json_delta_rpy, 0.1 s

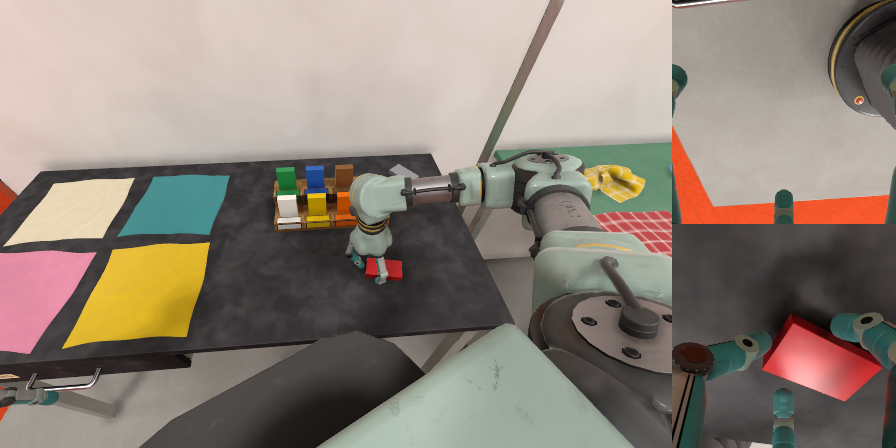R 413 -308 826, -4 -4 -100, -58 -81 6, 59, tips 0 -20 147, 41 23 147, -41 23 147. L 378 379 951, 0 0 -100, 0 -100 0, 142, tips 0 82 147, 71 -41 147, -71 -41 147. Base. Head -28 49. Camera 94 -37 1450, 58 -31 -75, -48 -88 0

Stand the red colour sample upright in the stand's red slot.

{"right": {"position": {"x": 0.5, "y": -0.3, "z": -1.6}}}
